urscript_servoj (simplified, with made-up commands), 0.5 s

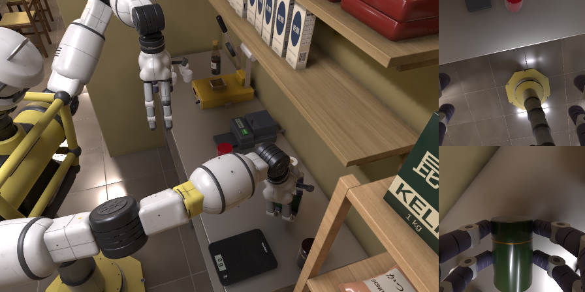R joints 104 -8 -114 37 -62 64 -30, 990 112 105, 30 24 -92, -28 -90 -33, 63, tips 30 -44 234, 29 45 234, -29 46 234, -29 -44 234. L joints -24 134 58 114 -44 92 -22, 472 322 370, 0 0 -100, 20 -98 0, 202, tips 29 117 235, 29 -117 235, -29 -117 235, -29 117 235. Torso joints 554. Camera 802 -651 1123, -8 71 -70, 99 11 0
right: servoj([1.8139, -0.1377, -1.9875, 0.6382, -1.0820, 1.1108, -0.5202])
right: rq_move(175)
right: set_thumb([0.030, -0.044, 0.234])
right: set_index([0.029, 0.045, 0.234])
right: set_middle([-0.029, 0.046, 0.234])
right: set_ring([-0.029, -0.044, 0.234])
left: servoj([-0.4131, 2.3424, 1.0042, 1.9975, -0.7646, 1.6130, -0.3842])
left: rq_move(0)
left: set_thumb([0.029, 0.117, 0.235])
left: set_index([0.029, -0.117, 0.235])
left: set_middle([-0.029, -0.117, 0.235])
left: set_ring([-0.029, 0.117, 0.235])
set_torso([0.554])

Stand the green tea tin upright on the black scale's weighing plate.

right: servoj([1.9279, -0.0537, -2.0664, 0.9546, -1.2611, 0.9373, -0.6982])
right: rq_move(194)
right: set_thumb([0.030, -0.017, 0.225])
right: set_index([0.029, 0.005, 0.220])
right: set_middle([-0.029, 0.005, 0.220])
right: set_ring([-0.029, -0.005, 0.220])
